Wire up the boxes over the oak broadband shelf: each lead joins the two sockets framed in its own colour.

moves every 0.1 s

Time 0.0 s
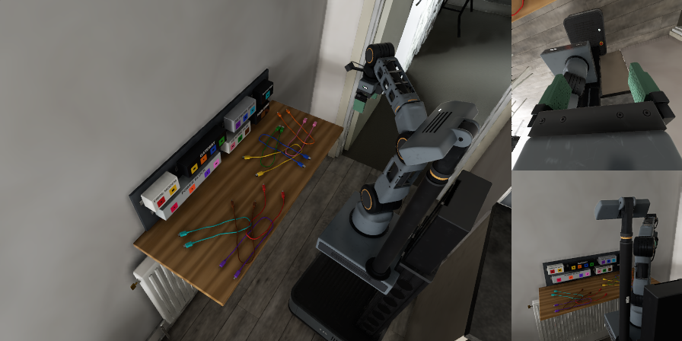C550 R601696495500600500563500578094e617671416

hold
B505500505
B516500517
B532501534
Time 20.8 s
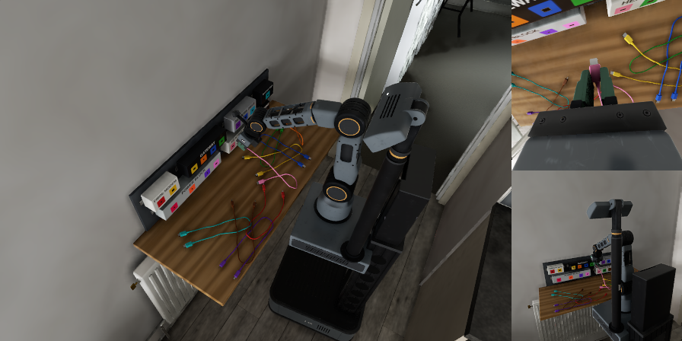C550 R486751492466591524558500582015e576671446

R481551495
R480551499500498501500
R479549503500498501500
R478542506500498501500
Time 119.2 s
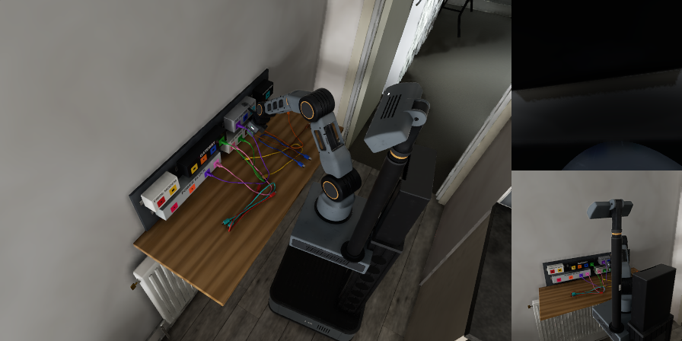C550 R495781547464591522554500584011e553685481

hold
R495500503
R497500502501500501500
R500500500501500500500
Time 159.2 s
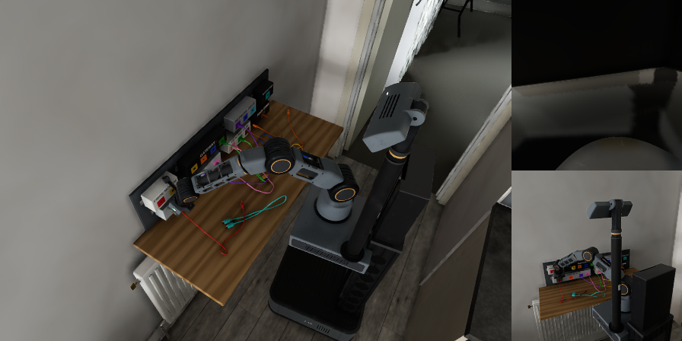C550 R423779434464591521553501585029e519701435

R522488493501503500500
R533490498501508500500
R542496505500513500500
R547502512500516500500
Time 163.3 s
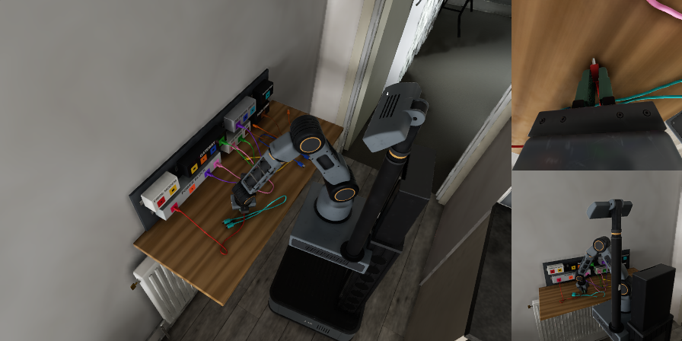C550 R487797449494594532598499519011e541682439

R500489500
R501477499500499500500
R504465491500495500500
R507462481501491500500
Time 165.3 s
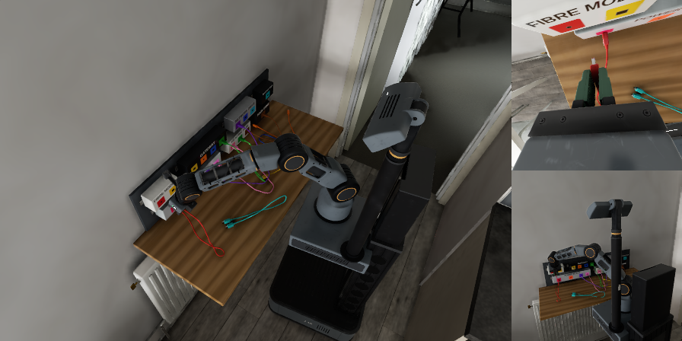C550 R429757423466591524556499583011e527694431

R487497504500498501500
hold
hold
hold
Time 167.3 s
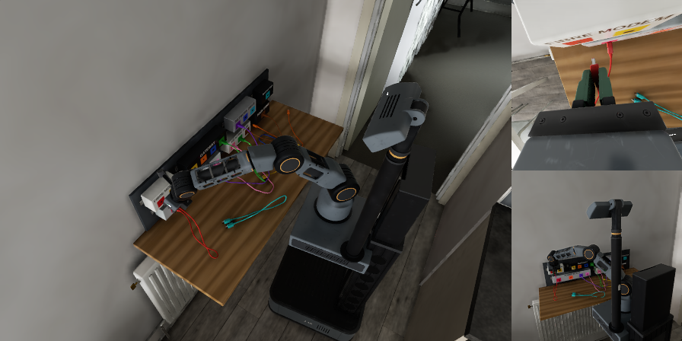C550 R425756424465591523554499584011e524696431

R493502498500499500500
R490502497
R489502498
R489502500500500501500
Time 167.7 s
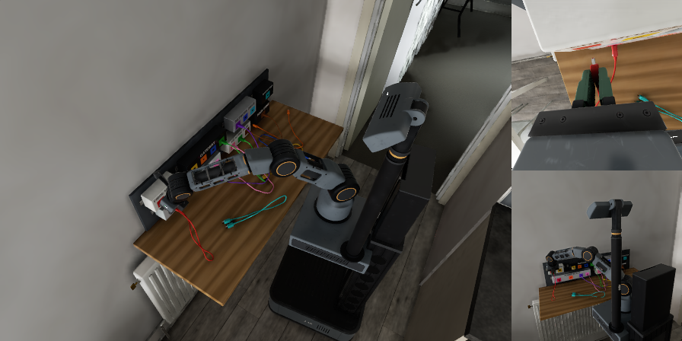C550 R421757423465591523554499584011e521700430

R491502502
R494500502
R496500502
R497500503
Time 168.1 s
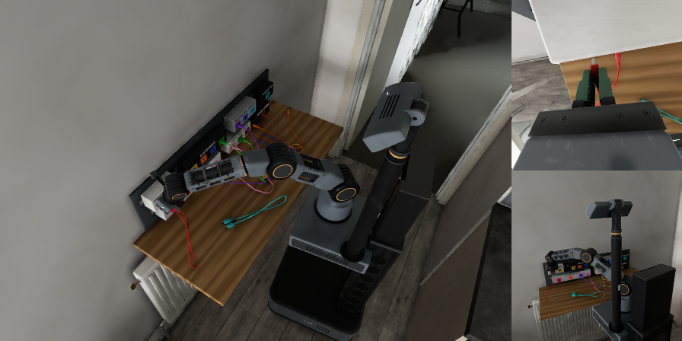C550 R419758423464590523554500584011e519702430

R497499503
R495499504
R494500505501500501500
R492500506
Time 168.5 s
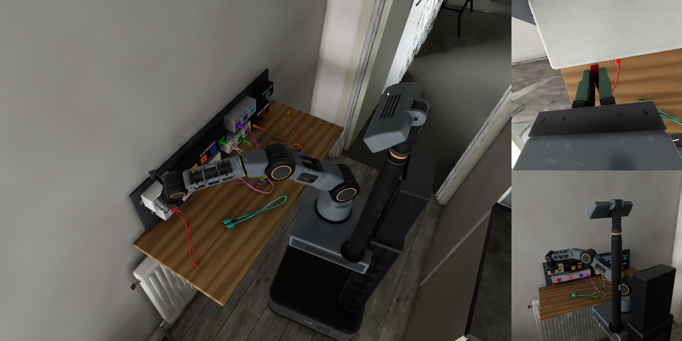C550 R418758424464591523554499584011e518704430

R491500507501499502500
R489500509501499503500
R488500510
R490500509
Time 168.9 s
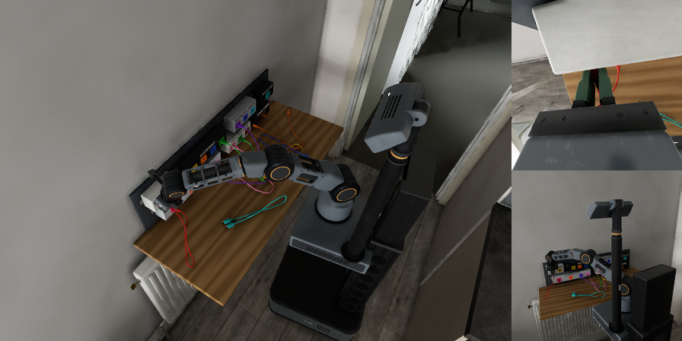C550 R417758425464590523553500585011e517705431

hold
R491500509
hold
hold
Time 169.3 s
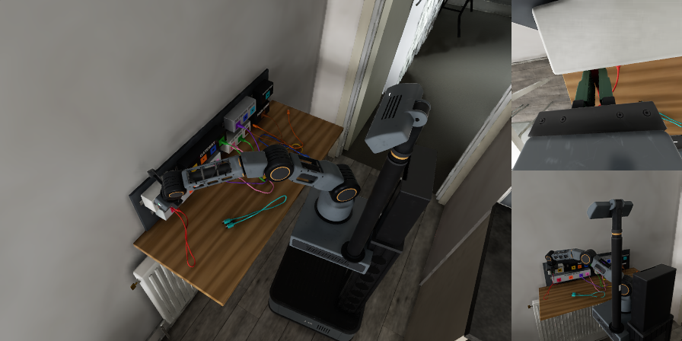C550 R417758425464591523553500585011e517705431

hold
hold
R494500506501501502500
R497500503
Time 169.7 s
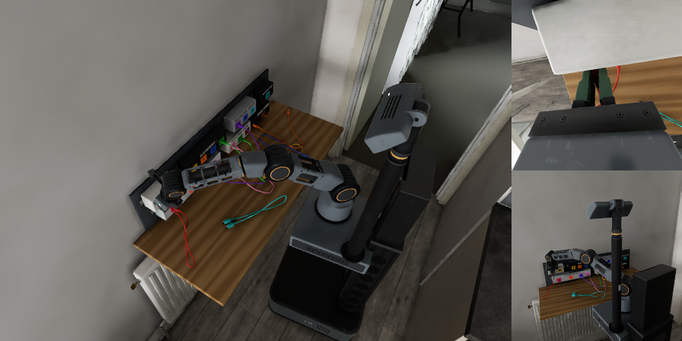C550 R417758425464591523553500585011e517705431

R499500501500500501500
R501500500
R501500499
hold
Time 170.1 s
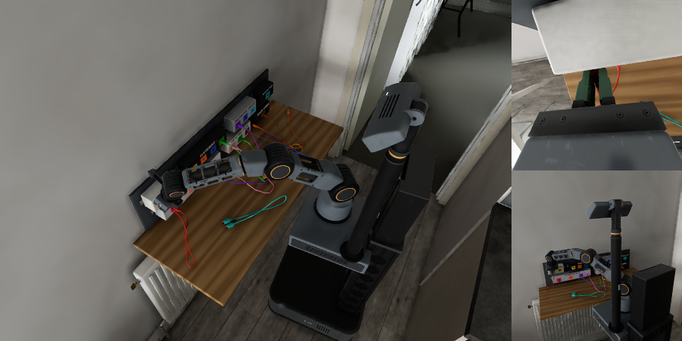C550 R417758425464590522553500585011e518704431

R501500499
hold
R501500499500500499513
hold
hold
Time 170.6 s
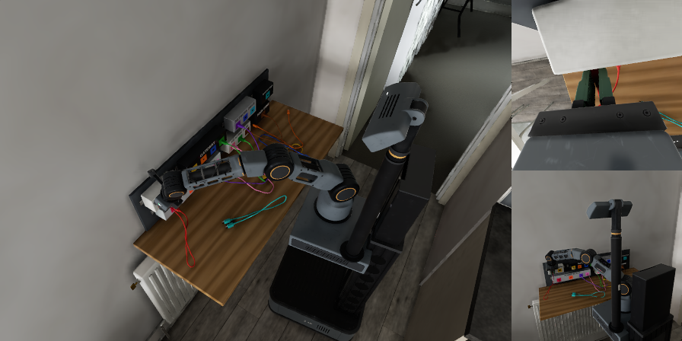C550 R417758425464591523553500585013e518704431

hold
R501499500
R500499502
R501498501500500500505
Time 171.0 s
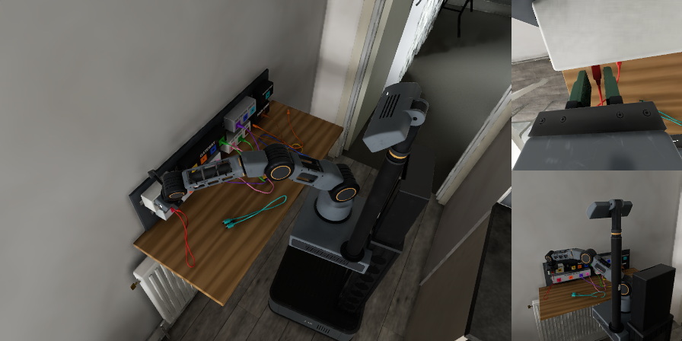C550 R417758424464591522553500585024e518704430

R503491499
R508481496
R517471493
R526470492500499500500
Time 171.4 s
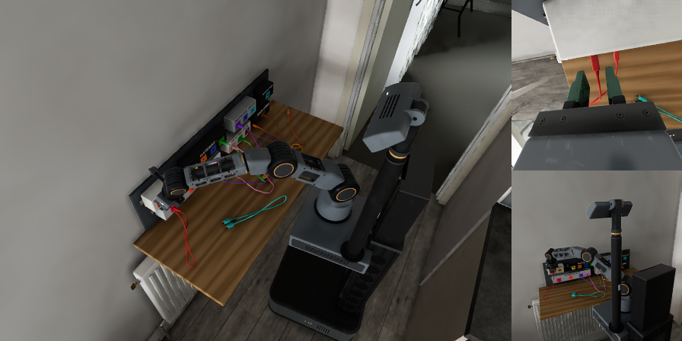C550 R420751423464591522553500585029e521700430

R531486495500492500500
R532507500500485500500
R531520503500481500500
R530522504500480500500
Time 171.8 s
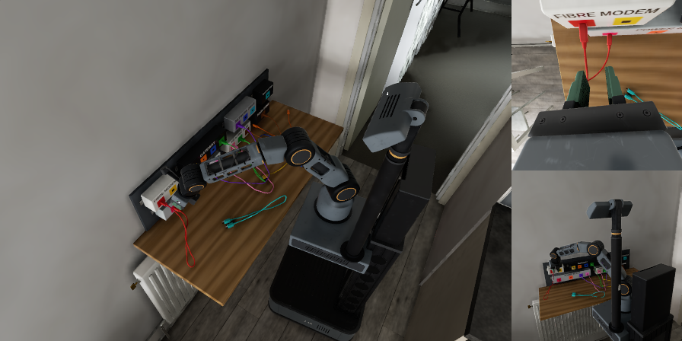C550 R433751422460590516537500593029e534687433

R530523503500480499500
R529524504500480499500
R529524504500480500500
R530523503500480500500
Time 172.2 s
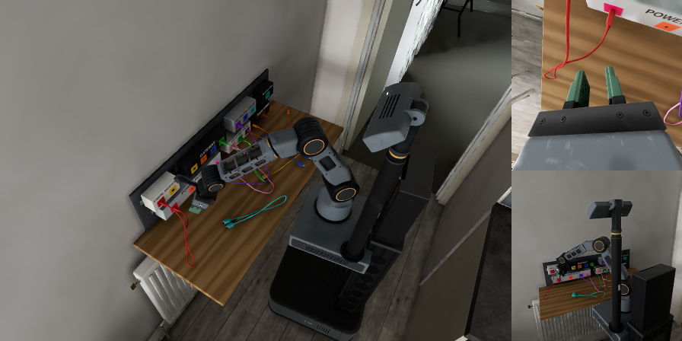C550 R445760423457590504509500600029e543680437

R529522503500481499500
R529523503500481499500
R529524503500480500500
R530523503500480500500
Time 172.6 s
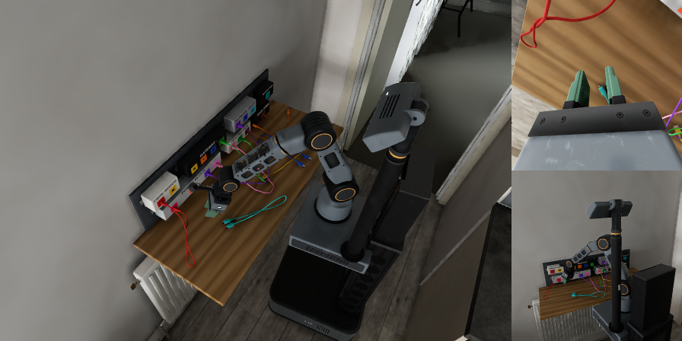C550 R458770425458590492481500598029e549677439

R530522503500480500500
R529523503500480499500
R527521503500481500500
R525519502500483500500
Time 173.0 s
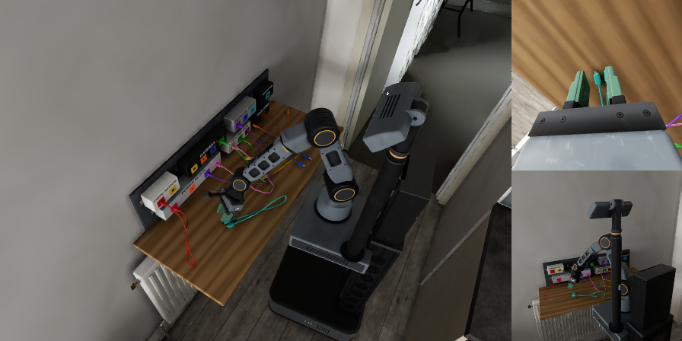C550 R470779426462590481455500590029e552676441

R520515501500487500500
R515512500500491500500
R508507500
hold
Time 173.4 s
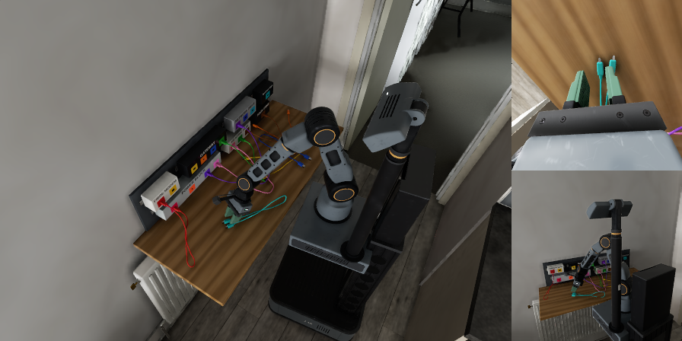C550 R476784426464590476444500583029e552676442

hold
hold
hold
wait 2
R500507501499502500496
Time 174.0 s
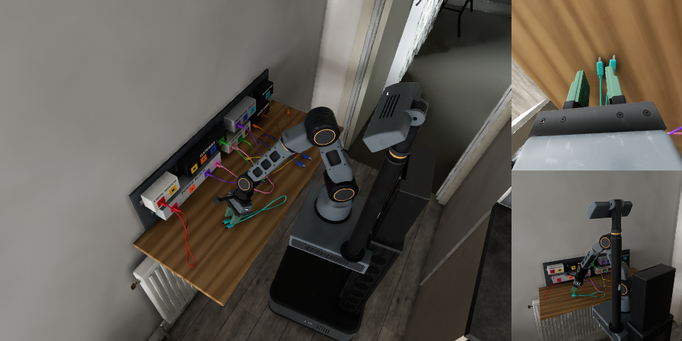C550 R476784426464590476444500583029e552676442

R500514502499505501500
R500520502499506502500
R500520501499504502500
R500519501
